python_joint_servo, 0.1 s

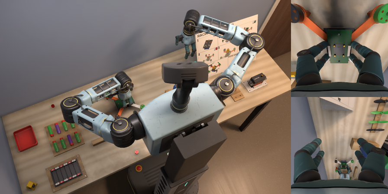R joints 103 69 -92 115 -81 97 47, 423 -281 269, 0 0 -100, -100 1 0, 85, tips 19 -51 131, 19 50 131, -19 51 131, -19 -50 131. L joints 72 38 -99 111 -111 77 76, 386 98 48, 0 -1 -100, 100 -2 0, 53, tips 19 34 131, 19 -35 131, -19 -34 131, -19 34 131. Torso joints 732. Base. Camera -325 367 1477, 42 -24 -88, -45 -89 3
right.servo_j([1.796, 1.197, -1.602, 2.003, -1.420, 1.696, 0.823])
right.gripper.move(0.085)
right.move_thumb(0.019, -0.051, 0.131)
right.move_index(0.019, 0.050, 0.131)
right.move_middle(-0.019, 0.051, 0.131)
right.move_ring(-0.019, -0.050, 0.131)
left.servo_j([1.261, 0.657, -1.724, 1.945, -1.936, 1.342, 1.324])
left.gripper.move(0.053)
left.move_thumb(0.019, 0.034, 0.131)
left.move_index(0.019, -0.035, 0.131)
left.move_middle(-0.019, -0.034, 0.131)
left.move_ring(-0.019, 0.034, 0.131)
torso.move(0.732)
base.move(0.000, 0.000, 0.000)

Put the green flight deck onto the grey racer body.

right.move_index(0.019, 0.051, 0.131)
right.move_middle(-0.019, 0.050, 0.131)
right.move_ring(-0.019, -0.051, 0.131)
left.servo_j([1.260, 0.655, -1.728, 1.945, -1.944, 1.342, 1.329])
left.gripper.move(0.065)
left.move_thumb(0.019, 0.042, 0.131)
left.move_index(0.019, -0.042, 0.131)
left.move_middle(-0.019, -0.042, 0.131)
left.move_ring(-0.019, 0.042, 0.131)
